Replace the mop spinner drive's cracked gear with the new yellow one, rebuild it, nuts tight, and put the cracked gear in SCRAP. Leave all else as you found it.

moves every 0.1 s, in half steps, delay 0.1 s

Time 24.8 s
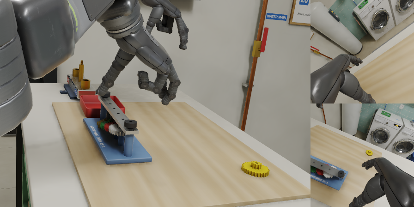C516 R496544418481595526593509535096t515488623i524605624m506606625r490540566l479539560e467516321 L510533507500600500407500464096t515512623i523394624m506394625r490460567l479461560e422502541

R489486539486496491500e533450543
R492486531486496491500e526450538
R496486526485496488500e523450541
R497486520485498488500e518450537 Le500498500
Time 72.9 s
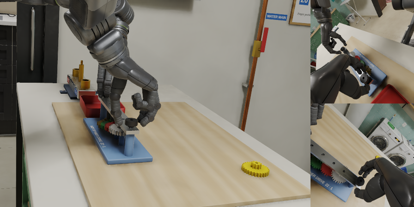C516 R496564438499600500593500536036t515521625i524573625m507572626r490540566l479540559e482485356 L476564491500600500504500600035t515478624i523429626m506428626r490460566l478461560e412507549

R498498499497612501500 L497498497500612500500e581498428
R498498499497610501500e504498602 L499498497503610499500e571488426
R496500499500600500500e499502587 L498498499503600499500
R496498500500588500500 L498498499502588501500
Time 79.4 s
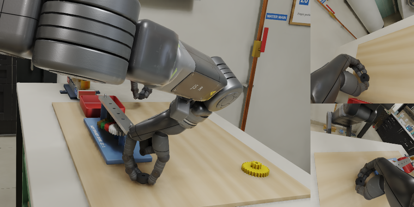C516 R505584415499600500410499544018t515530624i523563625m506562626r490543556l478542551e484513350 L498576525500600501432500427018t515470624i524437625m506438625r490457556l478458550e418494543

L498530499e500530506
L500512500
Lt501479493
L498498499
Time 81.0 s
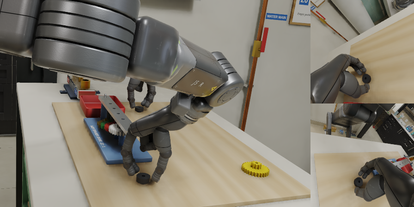C516 R505580415500600500410500544036t515521625i523572625m506572626r490541558l478541553e484511349 L498579525500600501424500435036t514478624i524428625m506428626r490459558l478459552e416499545

R498424499500526500500m500507500r500500503l500500503 L494412487500502500500r500500504l501502504e486450497
R499440497500552500500r500500502l500500502 L492420471500506500500r500500504l501501503
R498462495500576500500r500500502 L488438442500510500500r500500502
R500478494500590500500r500500502e461486427 L483462416500514500500r500500502l500500502
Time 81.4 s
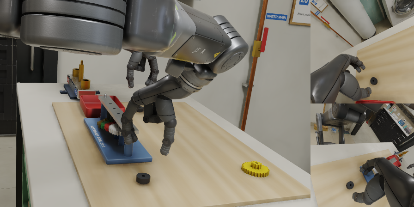C516 R505566415500600500420500559059t515510625i523584625m506584626r490540563l478540557e481505343 L497563522500600501423501436051t515486624i524420625m506420626r490459564l479461557e413490545

R500486494500596500500r500500502l501500501e454486425 L478482400500516500500
R500490496500596500500r500500502e452486435 L478494395500516500500r500500501
R499494497500592500500e456486442 L478498400500516500500
R499494497500586500500l500499501 L478500406500516500500
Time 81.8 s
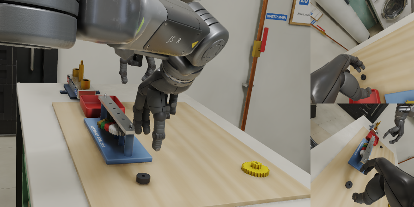C516 R505563414500600499473501596060t515509625i523584625m506584625r490540565l479540559e473502328 L494558503501600501417501445052t515487624i524420625m506420626r490460566l478461559e417486541

R499496497500580500500 L480498411500516500500e533490463
R498496499500576500500 L481500416499516502500e531488463
R498496499502574501500 L480498417497514501500
R498496499500566500500e493502491 L480500413498514499500
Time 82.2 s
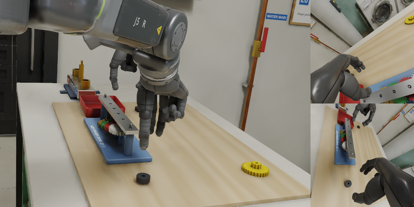C516 R505562413500600499530501595060t515509625i523584625m506584625r490540566l478539560e466498322 L490558484500600501411501455052t515487624i524420625m506420626r490460566l478461559e424484533

R498496499500552500500 L480502413500514500500
R498498499501532498500 L483506432500512500500
L489510455500508500500
R497498503 L494508483
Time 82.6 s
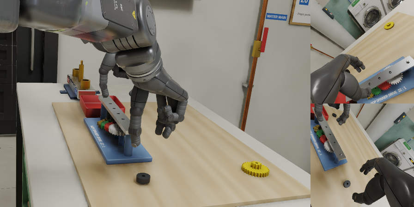C516 R505562412500600500563500578060t515509625i523584625m506584625r490540566l478539560e465499320 L486559467500600501407501463052t515487624i524420625m506420626r490460566l478461559e430483525

hold
hold
hold
Lt500499500i500501500m500501499
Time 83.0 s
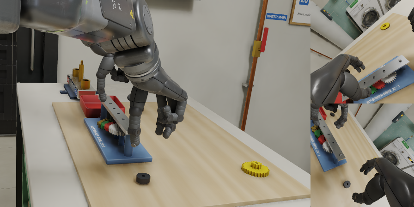C516 R505562413500600500564500577060t515509625i523584625m506584625r490540566l478539560e465499321 L486560464500600501407501465052t515487624i524420625m506420626r490460566l478461559e432484523

L497508501t500495500i500505500m500506499
L497520501
L496530500t500495500i500505500
L497532501498500499500t500496500i500505500m500504500e507514498
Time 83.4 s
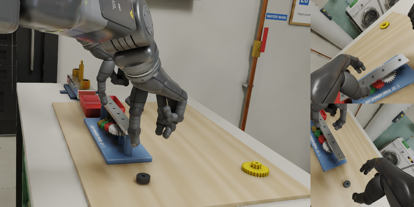C516 R505562413500600500564500577060t515509625i523584625m506584625r490540566l478539560e465499321 L486563464500600501406501465043t515483624i524424625m506425625r490460566l478461559e432485523

L497526501t500496500i500505500m500504500
L497518503t500496500i500505500m500504500
L497510501t500496500i500505500m500504500
Lt500496500i500505500m500504500
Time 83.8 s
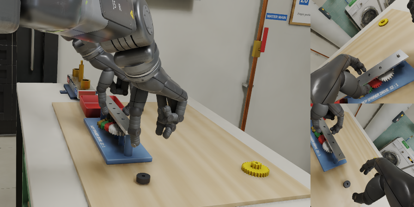C516 R505562413500600500564500577060t515509625i523584625m506584625r490540566l478539560e465499321 L486568464500600500406501465033t515478624i524430625m506429625r490460566l478461559e434488523

Lt500495500i500505500m500504500
Lt500495500i500506500m500504500
Lt500495500i499500500m500504501
Lt500497499i499503499m500501500
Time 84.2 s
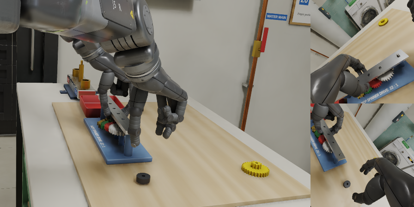C516 R505562413500600500564500577060t515509625i523584625m506584625r490540566l478539560e465499321 L486569464501600500406501465025t515474625i524434626m506434626r490460566l478461559e434489523

L496498500t501488497i499507498m500504498r500500498l501500499
Lt501481494i499512497m500508496r500500497l501500497
Lt502479493i498513496m500510496
Lt502479493i498513496r500500497l501500497
Lm499510496r500500497l501500498
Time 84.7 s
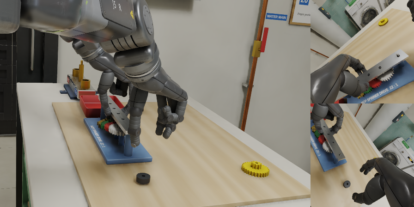C516 R505562413500600500564500577060t515509625i523584625m506584625r490540566l478539560e465499321 L486569464501600500407501465023t516472624i524434626m507434625r490460563l479461557e434489523

Ll500500498
L495496502r500500497l500500498
hold
Lt501480494r500499497l500499498
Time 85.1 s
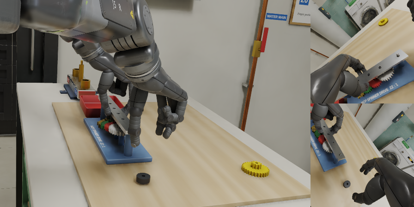C516 R505562413500600500564500577060t515509625i523584625m506584625r490540566l478539560e465499321 L486569464501600500406501465022t516472624i524434626m506434625r490460560l479461554e434489523

hold
hold
Rt500504500i500495500m500495500 L497486501r500499498l500499499
L497474501
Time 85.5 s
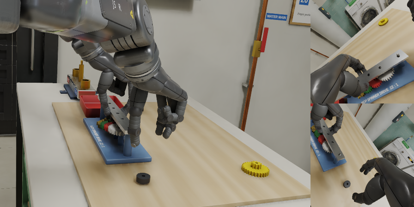C516 R505562413500600500564500577060t515509625i523584625m506584625r490540566l478539560e465499321 L485568464500600500406500465023t515472624i524435626m506434625r490459558l479460552e434489523

Rt500504500i500495500m500495500 L497464501
Rt500504500i500495500m500495500 L497462503500502500500r499498499l500499499
Rt500504500 L492460514
Rt500504500 L487460527500504500500
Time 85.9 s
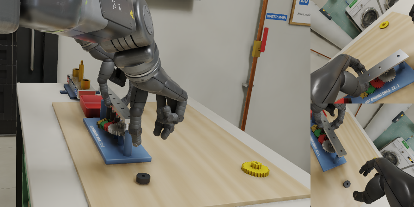C516 R505562413500600500564500577048t515514625i523577625m506577625r490540566l478539560e465499321 L485562465500600500406500465023t515472624i524435626m506434625r490457556l478459551e432486524

Rt500501500 L477466549500506500500e455478545
Rt500508499i500495500m500495499r500500499l501501499 L467470569500508500500e438482562
Rt500502500i500499500m500498500r501500500l501500500 L459476585500510500500e422490575
Ri500501500m500501500r500500501 L457478595500512500500e407498582
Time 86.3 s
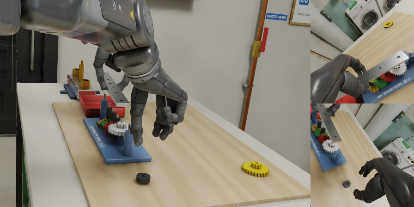C516 R505562413500600500564500577039t515520624i523573625m506574625r490540566l479539559e465499321 L480556476500600500405500470023t515472624i524435626m506434625r490457556l478458551e423482533

Rr500500501 L457480597500514500500e397506579
R497498501m500502500 L455482596499514502500e391514572
R496486509 L454480598499514502500e383518565
R489480524 L454480598500512500500e381524555
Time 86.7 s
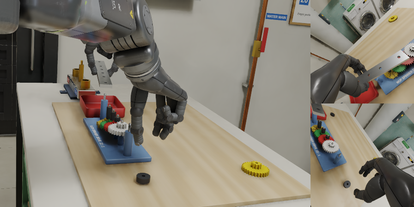C516 R505562413500600500564500577042t515519625i523576625m506576625r490540566l479539560e465499320 L472552496500600500402500479023t515472624i524435626m506434625r490457556l478458551e402483549

R477484555 L455480596500512500500e382532545
R465492585 L455480596500514500500e381540536
R458498604e556468590 L456482599500514500500e387544526
R457500606 L456482599500512500500e394544515
